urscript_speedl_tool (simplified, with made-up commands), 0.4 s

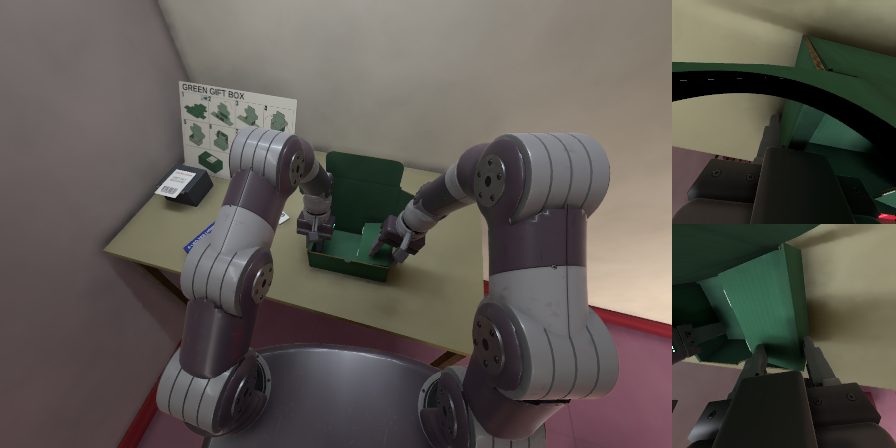R 123 623 373, -31 95 2, 92 31 -24, 53. L -62 690 427, -8 97 -24, 97 3 -22, 16. Base. Head 6 53. Camera 711, 0 80 61, 100 0 0

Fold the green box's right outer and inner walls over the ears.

right: speedl(in_tool([0.003, 0.032, 0.047, -0.61, -0.33, 0.07]), a=5)
right: rq_move(172)
left: speedl(in_tool([0.000, -0.001, 0.000, 0.00, 0.00, 0.00]), a=5)
left: rq_move(222)
set_base([0.000, 0.000, 0.000])
set_head([0.00, 0.00])
